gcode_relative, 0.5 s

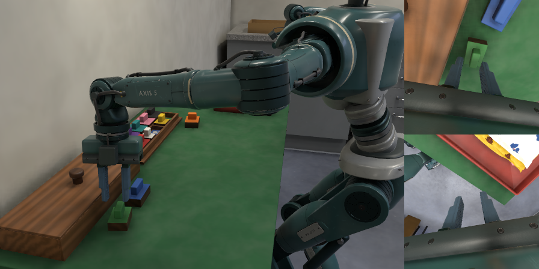R 328 -324 140, 0 1 -100, 93 -36 0, 31. L 283 621 68, -10 14 -99, -83 -56 0, 31. Base. Camera -250 1059 490, 54 -75 -40, -81 -58 0

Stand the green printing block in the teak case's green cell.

T2 G91 G1 X-5.9 Y-1.1 Z-5.7 A0.0 B0.0 C0.2 S31.0
